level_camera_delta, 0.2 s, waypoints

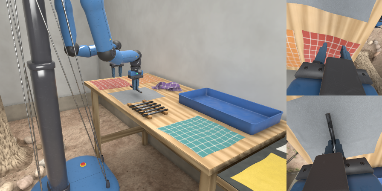R -48 423 1395, 0 100 0, 87 1 50, 11. L -196 377 1565, -1 100 0, -84 -1 -55, 45. Base. Camera 478, 0 32 95, 100 -1 0

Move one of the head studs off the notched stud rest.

R499510504500495500489 L500500500 B500500500
